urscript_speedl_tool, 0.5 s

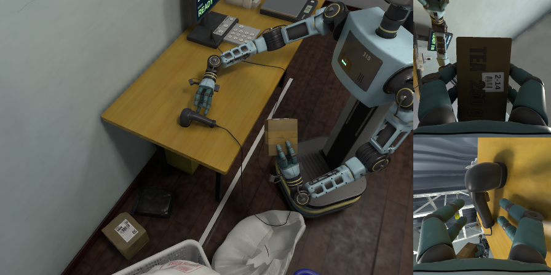R -29 964 900, -27 34 -90, 9 94 32, 58, tips 19 -37 131, 19 37 131, -19 37 131, -19 -37 131. L 278 936 681, -38 -65 66, 4 -72 -69, 60, tips 19 40 131, 19 -36 131, -19 -37 131, -19 39 131. Camera 1767, 0 79 61, 100 1 0

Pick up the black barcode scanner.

speedl(in_tool([-0.001, -0.019, 0.067, 0.00, 0.00, 0.00]), a=5) # right
rq_move(122) # right
set_thumb([0.000, 0.000, 0.000]) # right
set_index([0.000, 0.000, 0.000]) # right
set_middle([0.000, 0.000, 0.000]) # right
set_ring([0.000, 0.000, 0.000]) # right
speedl(in_tool([0.000, 0.000, 0.000, 0.00, 0.00, 0.00]), a=5) # left
rq_move(152) # left
set_thumb([0.000, 0.000, 0.000]) # left
set_index([0.000, 0.000, 0.000]) # left
set_middle([0.000, 0.000, 0.000]) # left
set_ring([0.000, 0.000, 0.000]) # left
